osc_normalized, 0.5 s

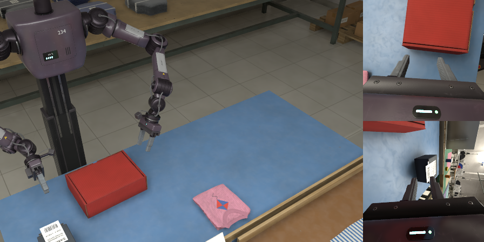R 462 -258 136, 89 0 -46, 46 -1 89, 28. L 500 198 181, 13 -46 -88, -99 -6 -12, 61. Base. Camera 1748 -429 1350, -67 45 -60, 56 83 -1

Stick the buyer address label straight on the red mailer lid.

[0.265, -0.175, -0.134, -0.007, -0.307, -0.003, 0.50, 0.000, 0.000, 0.000, 0.000, 0.000, 0.000, -0.12, 0.000, 0.000, 0.000]
